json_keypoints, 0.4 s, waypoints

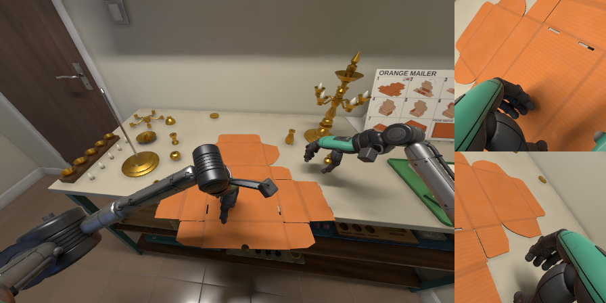R 560 -242 893, 6 11 -99, 74 66 11, 46, tips 15 16 124, 21 78 125, 4 78 125, -12 78 122, -27 80 109. L 372 41 874, -27 6 -96, -94 19 28, 47, tips 15 -16 124, 21 -78 126, 4 -78 125, -12 -78 122, -27 -80 109. Base. Head 7 33. Camera 150 10 1288, 74 10 -66, 11 -99 -2
{"right": {"points": [553.5, -255.2, 1012.3, 535.8, -264.3, 889.4, 585.0, -220.2, 897.0], "thumb": [14.8, 16.2, 124.1], "index": [21.1, 77.5, 125.4], "middle": [3.9, 77.8, 124.9], "ring": [-12.4, 78.4, 121.7], "little": [-27.5, 80.2, 109.0]}, "left": {"points": [404.6, 33.6, 988.8, 340.4, 47.0, 882.9, 403.6, 34.4, 864.2], "thumb": [15.2, -15.6, 124.4], "index": [21.0, -77.7, 125.6], "middle": [4.1, -77.9, 125.3], "ring": [-12.4, -78.4, 121.7], "little": [-27.4, -80.0, 109.5]}, "base": [0.0, 0.0, 0.000], "head": [0.114, 0.580]}

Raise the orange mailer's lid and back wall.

{"right": {"points": [559.9, -285.8, 1014.6, 559.4, -285.4, 890.1, 598.4, -234.8, 907.7], "thumb": [14.7, 16.1, 124.1], "index": [21.1, 77.7, 125.4], "middle": [3.9, 77.7, 124.9], "ring": [-12.4, 78.3, 121.7], "little": [-28.0, 80.6, 109.4]}, "left": {"points": [375.5, -18.8, 962.9, 308.8, -3.7, 858.7, 371.2, -18.0, 838.3], "thumb": [15.4, -15.3, 124.4], "index": [21.2, -78.3, 125.5], "middle": [4.1, -78.4, 125.3], "ring": [-12.4, -78.3, 121.6], "little": [-27.3, -79.9, 109.5]}, "base": [-0.1, -0.1, 0.000]}
